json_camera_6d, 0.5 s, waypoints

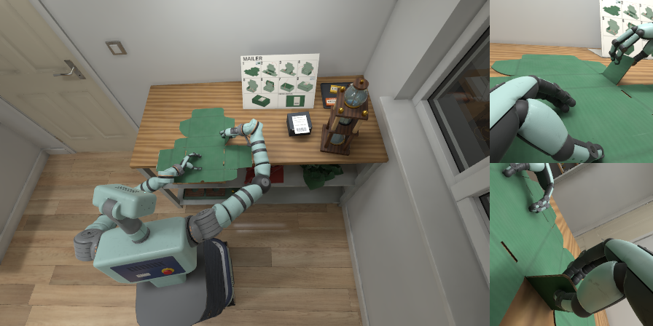R -98 -144 1335, -30 18 94, -95 -14 -28, 17, tips 13 27 103, 18 54 104, 4 58 104. L -246 -3 1313, 83 12 55, 10 93 -37, 58, tips 17 -4 105, 18 -74 105, 5 -75 105. Base. Camera 2001, -8 -47 -88
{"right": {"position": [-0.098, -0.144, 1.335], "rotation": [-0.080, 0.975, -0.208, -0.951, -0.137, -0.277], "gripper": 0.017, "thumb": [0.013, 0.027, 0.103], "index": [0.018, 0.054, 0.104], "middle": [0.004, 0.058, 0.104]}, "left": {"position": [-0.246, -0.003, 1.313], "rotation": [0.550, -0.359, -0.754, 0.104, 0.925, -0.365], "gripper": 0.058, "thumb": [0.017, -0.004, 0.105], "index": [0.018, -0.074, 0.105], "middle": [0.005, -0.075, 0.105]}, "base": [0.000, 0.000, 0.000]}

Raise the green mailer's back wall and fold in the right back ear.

{"right": {"position": [-0.115, -0.146, 1.332], "rotation": [0.002, 0.972, -0.233, -0.999, -0.006, -0.037], "gripper": 0.000, "thumb": [0.014, 0.040, 0.099], "index": [0.018, 0.046, 0.102], "middle": [0.004, 0.051, 0.103]}, "left": {"position": [-0.244, 0.001, 1.323], "rotation": [0.560, -0.359, -0.747, 0.097, 0.924, -0.371], "gripper": 0.059, "thumb": [-0.005, -0.002, 0.101], "index": [0.018, -0.076, 0.105], "middle": [0.002, -0.072, 0.106]}, "base": [0.000, 0.000, 0.000]}
